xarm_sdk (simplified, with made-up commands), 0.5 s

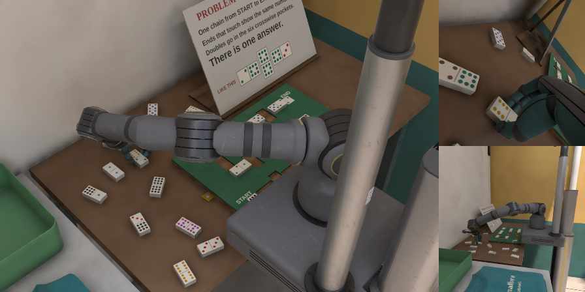R 543 132 15, 0 0 -100, 0 -100 0, 22, tips 13 23 104, 17 57 105, 4 58 105. Base. Camera -298 670 1017, 51 -50 -70, -70 -71 0
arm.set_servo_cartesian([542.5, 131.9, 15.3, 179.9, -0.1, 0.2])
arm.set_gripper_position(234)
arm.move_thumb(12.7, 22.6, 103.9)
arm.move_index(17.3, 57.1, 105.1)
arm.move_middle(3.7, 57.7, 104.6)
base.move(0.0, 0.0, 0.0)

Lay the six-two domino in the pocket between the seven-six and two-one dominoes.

arm.set_servo_cartesian([536.8, 126.6, 38.7, 179.9, 0.0, 0.2])
arm.set_gripper_position(81)
arm.move_thumb(13.9, 37.3, 99.8)
arm.move_index(17.0, 46.8, 102.4)
arm.move_middle(3.7, 53.6, 103.3)
base.move(0.2, 0.0, 0.0)
